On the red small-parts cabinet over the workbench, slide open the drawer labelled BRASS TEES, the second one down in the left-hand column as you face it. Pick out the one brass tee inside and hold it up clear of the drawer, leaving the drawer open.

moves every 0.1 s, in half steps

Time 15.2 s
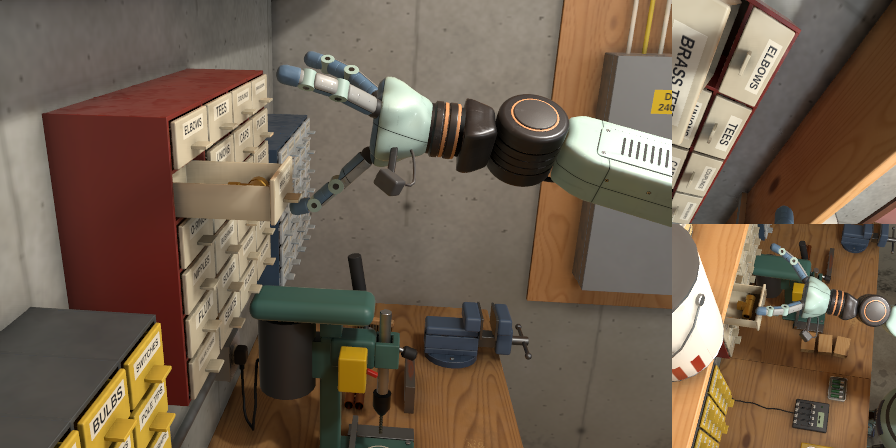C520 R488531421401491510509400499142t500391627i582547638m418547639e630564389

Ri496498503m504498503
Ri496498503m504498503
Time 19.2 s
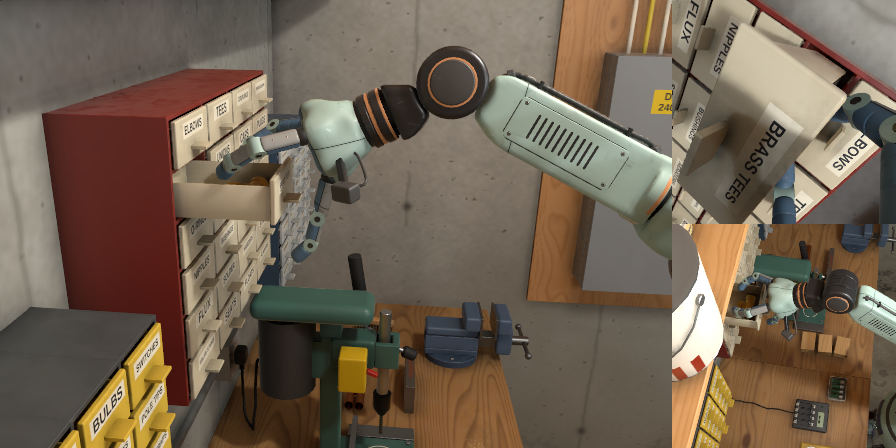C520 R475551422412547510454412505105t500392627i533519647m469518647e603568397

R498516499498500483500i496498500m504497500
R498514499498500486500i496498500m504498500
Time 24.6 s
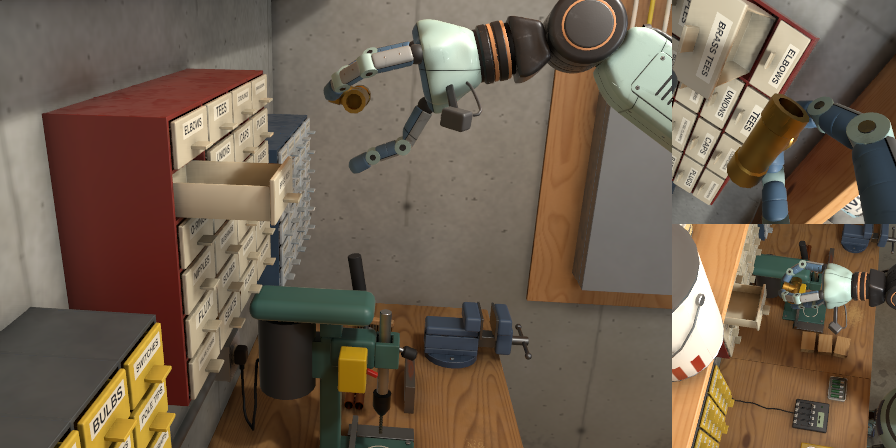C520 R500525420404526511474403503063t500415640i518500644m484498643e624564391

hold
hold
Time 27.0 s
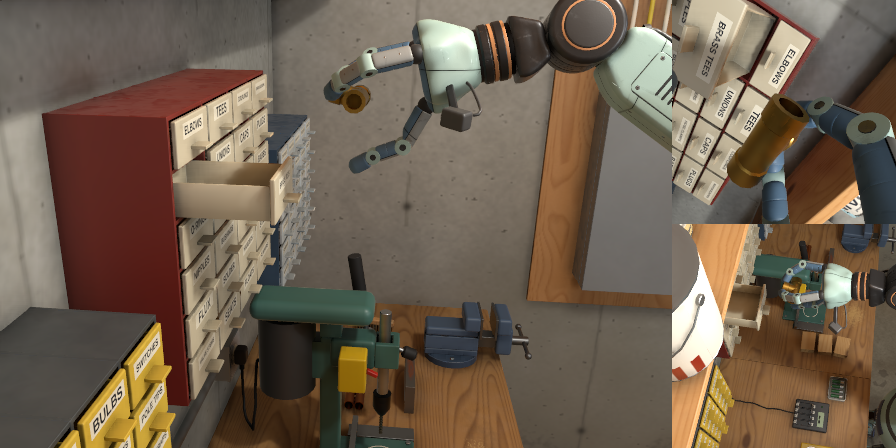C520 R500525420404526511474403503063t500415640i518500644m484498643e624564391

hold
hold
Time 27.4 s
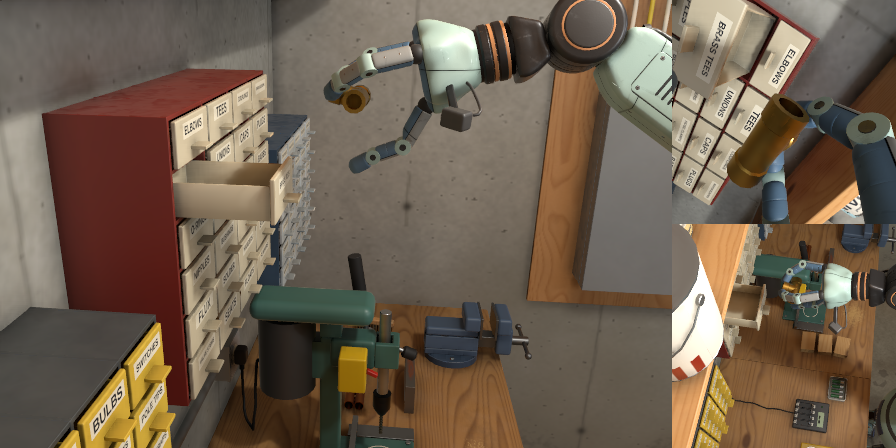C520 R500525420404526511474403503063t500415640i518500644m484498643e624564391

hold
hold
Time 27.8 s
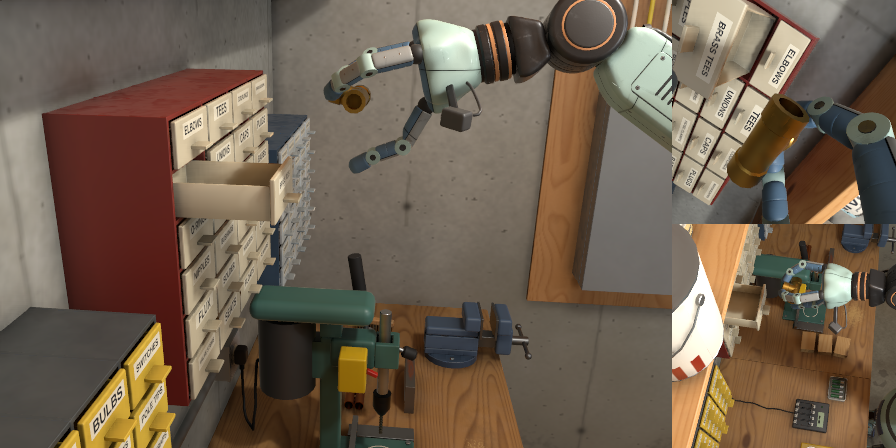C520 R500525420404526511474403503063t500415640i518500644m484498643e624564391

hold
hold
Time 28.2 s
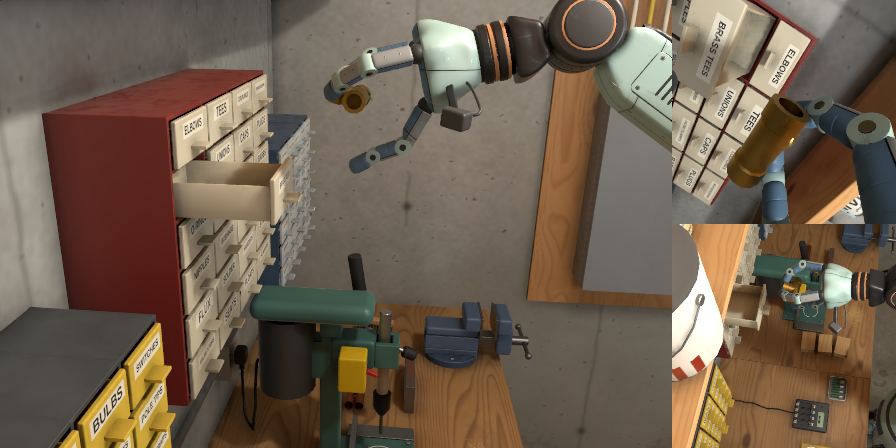C520 R500525420404526511474403503063t500415640i518500644m484498643e624564391

hold
hold
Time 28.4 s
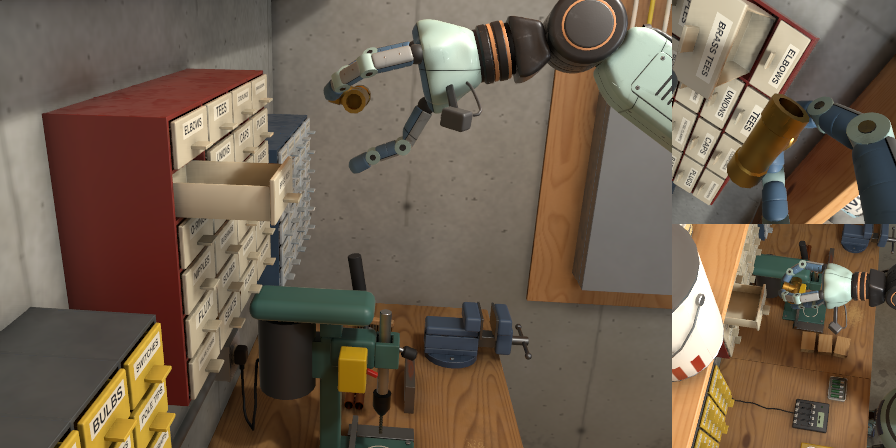C520 R500525420404526511474403503063t500415640i518500644m484498643e624564391

hold
hold
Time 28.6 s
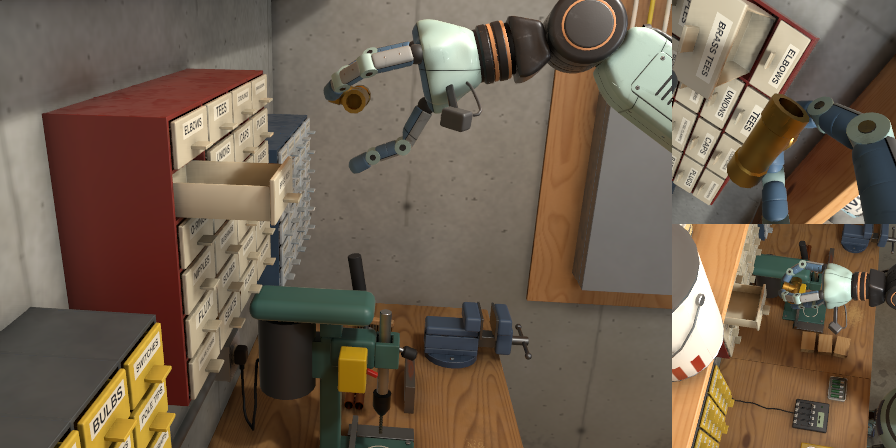C520 R500525420404526511474403503063t500415640i518500644m484498643e624564391

hold
hold
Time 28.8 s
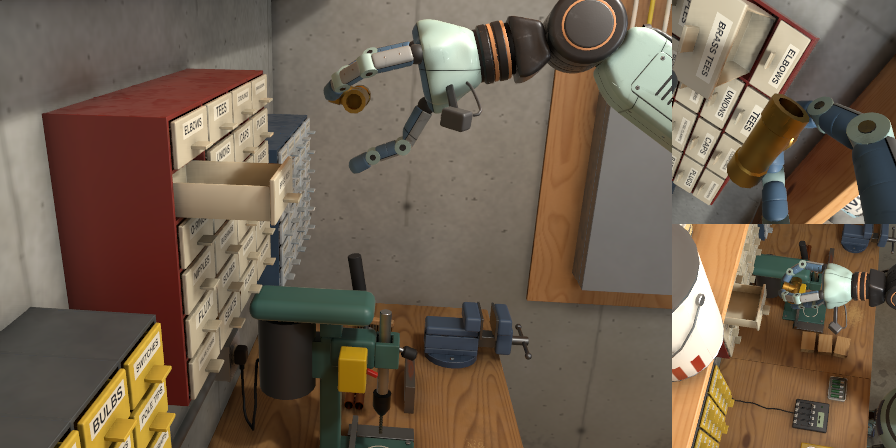C520 R500525420404526511474403503063t500415640i518500644m484498643e624564391

hold
hold
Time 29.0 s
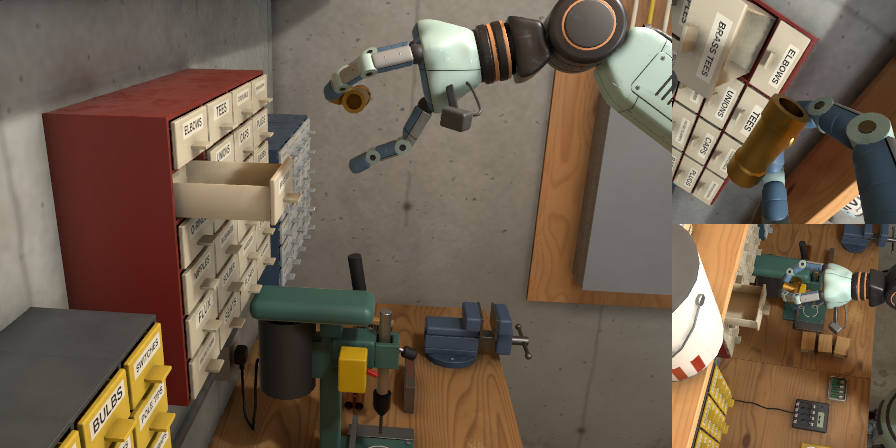C520 R500525420404526511474403503063t500415640i518500644m484498643e624564391

hold
hold
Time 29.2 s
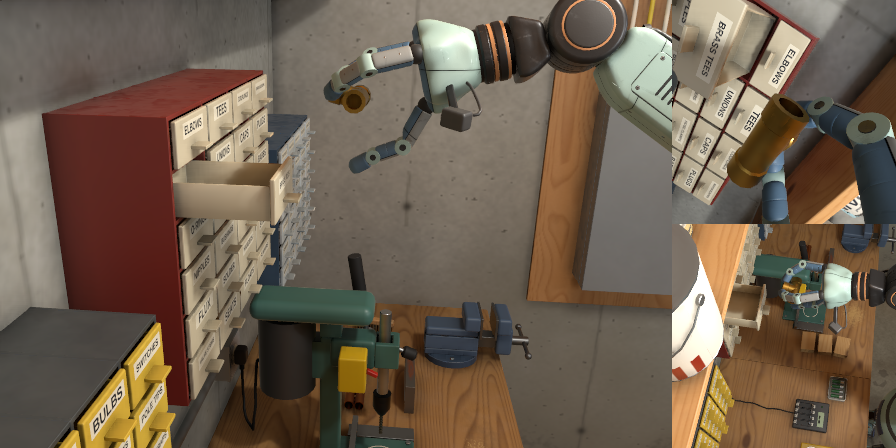C520 R500525420404526511474403503063t500415640i518500644m484498643e624564391

hold
hold
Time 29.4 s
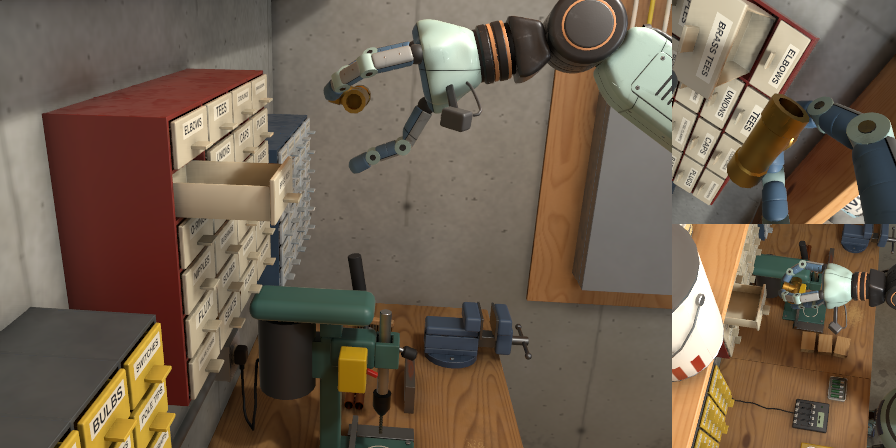C520 R500525420404526511474403503063t500415640i518500644m484498643e624564391

hold
hold
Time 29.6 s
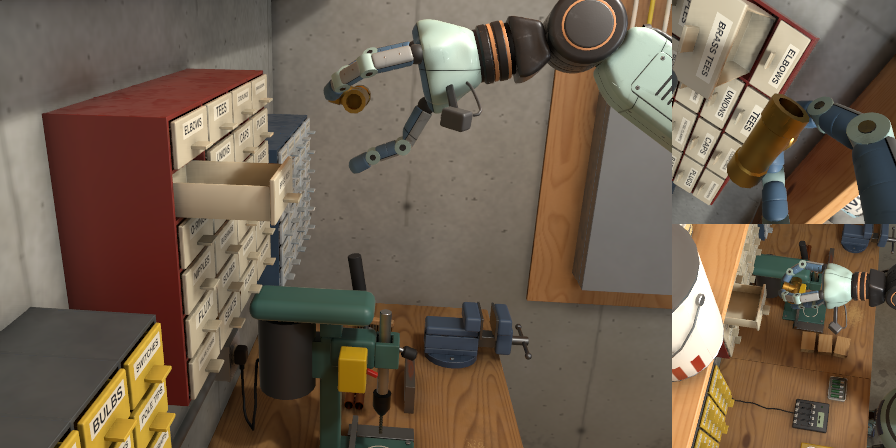C520 R500525420404526511474403503063t500415640i518500644m484498643e624564391

hold
hold
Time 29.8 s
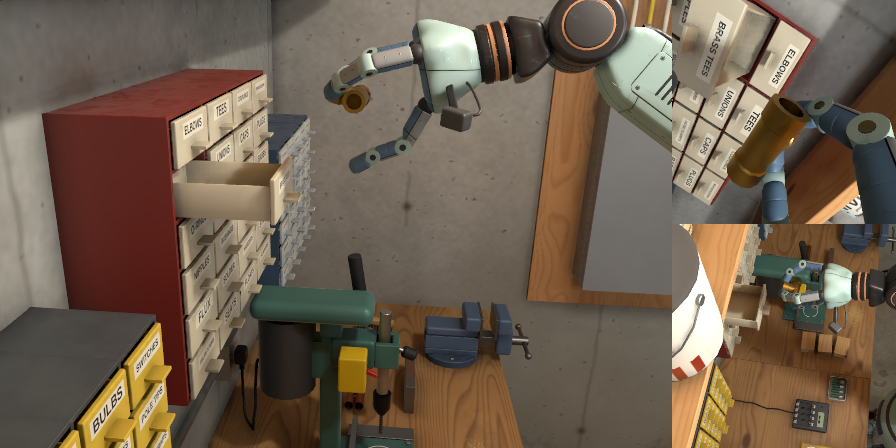C520 R500525420404526511474403503063t500415640i518500644m484498643e624564391

hold
hold
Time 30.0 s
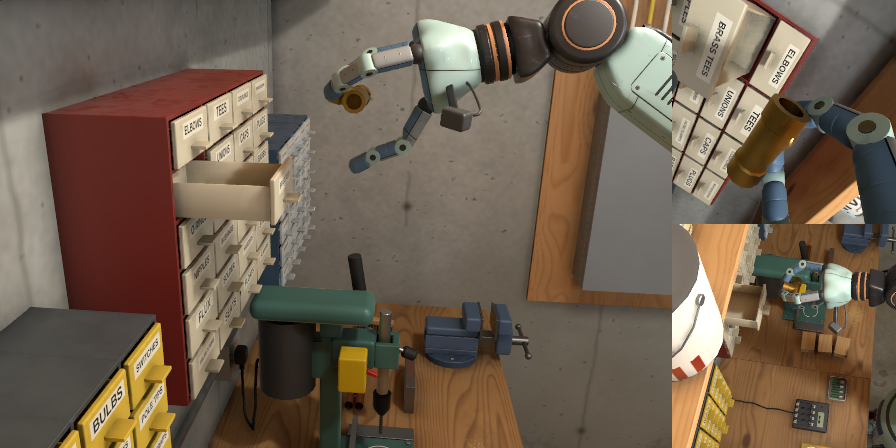C520 R500525420404526511474403503063t500415640i518500644m484498643e624564391

hold
hold
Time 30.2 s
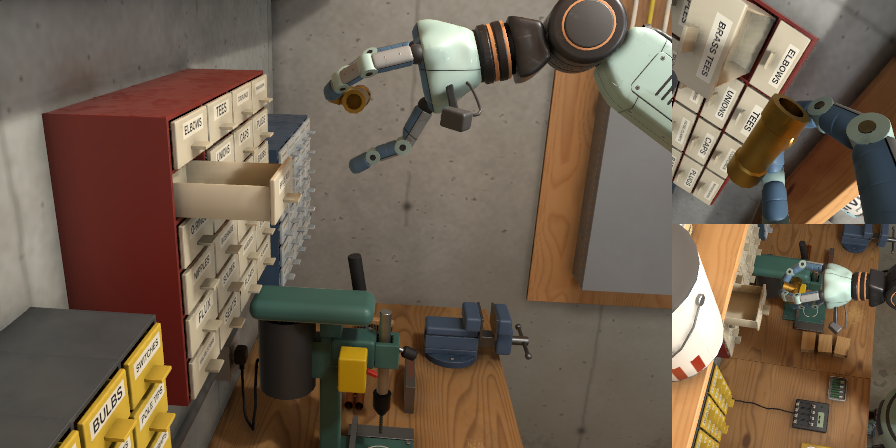C520 R500525420404526511474403503063t500415640i518500644m484498643e624564391

done
